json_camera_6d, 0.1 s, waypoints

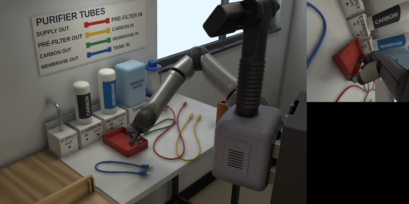R -65 153 1362, 20 72 67, -68 -39 62, 19, tips 13 17 104, 13 61 105, 5 37 62, -9 34 55. Base. Camera 767, -1 -91 -42
{"arm": {"position": [-0.065, 0.153, 1.362], "rotation": [-0.708, 0.576, -0.408, -0.678, -0.395, 0.620], "gripper": 0.019, "thumb": [0.013, 0.017, 0.104], "index": [0.013, 0.061, 0.105], "middle": [0.005, 0.037, 0.062], "ring": [-0.009, 0.034, 0.055]}, "base": [0.000, 0.000, 0.000]}

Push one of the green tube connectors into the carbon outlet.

{"arm": {"position": [-0.065, 0.177, 1.373], "rotation": [-0.708, 0.576, -0.408, -0.678, -0.395, 0.620], "gripper": 0.019, "thumb": [0.013, 0.018, 0.104], "index": [0.013, 0.061, 0.105], "middle": [0.005, 0.036, 0.061], "ring": [-0.009, 0.034, 0.055]}, "base": [0.000, 0.000, 0.000]}
